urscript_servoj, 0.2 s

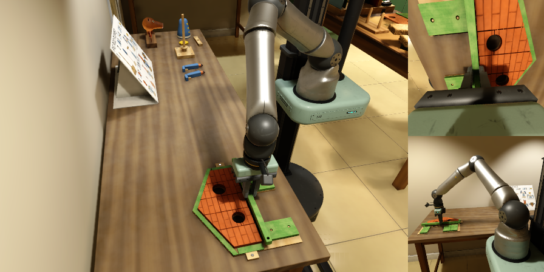R joints 75 52 44 95 134 -52 -12, 433 -402 46, 0 -3 -100, 0 -100 3, 14. Torso joints 464. Base. Camera 926 -638 690, -76 16 -63, 21 98 0
servoj([1.3130, 0.9035, 0.7731, 1.6557, 2.3324, -0.9039, -0.2069])
rq_move(222)
set_torso([0.464])
set_base([0.000, 0.000, 0.0000])

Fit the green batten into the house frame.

servoj([1.3091, 0.9115, 0.7677, 1.6528, 2.3272, -0.8985, -0.2044])
rq_move(254)
